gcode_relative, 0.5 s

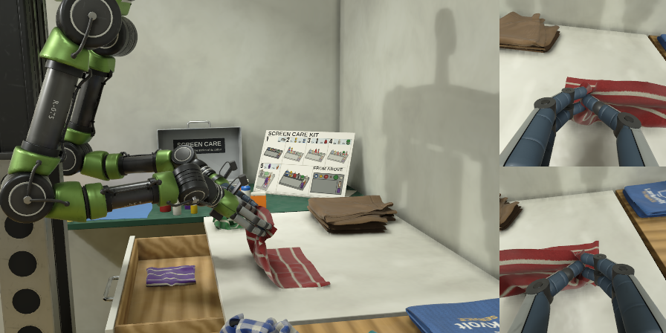R 452 -98 945, 80 0 -60, 0 -100 0, 0, tips 0 -7 144, 12 6 147, -12 5 146. L 451 102 946, 81 0 -59, 0 -100 0, 0, tips 0 8 144, 12 -3 146, -12 -2 145. Base. Camera 246 -1391 1326, 13 98 -17, 99 -14 -2

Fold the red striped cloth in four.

T1 G91 G1 X32.7 Y-0.8 Z-26.2 A-0.2 B10.0 C0.0 S0.5
T2 G91 G1 X32.7 Y-0.3 Z-26.5 A0.2 B10.2 C-0.1 S0.0
